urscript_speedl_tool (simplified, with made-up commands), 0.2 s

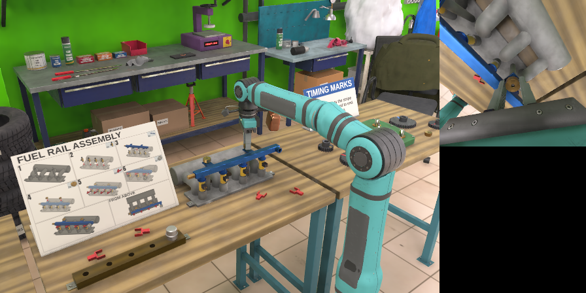R 96 665 1368, 0 100 0, -13 0 99, 28. Base. Camera 816, -1 44 90, 100 2 0

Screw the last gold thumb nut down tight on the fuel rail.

speedl(in_tool([0.000, 0.000, 0.000, 0.00, 0.00, 2.08]), a=5)
rq_move(255)
set_base([0.000, 0.000, 0.00])
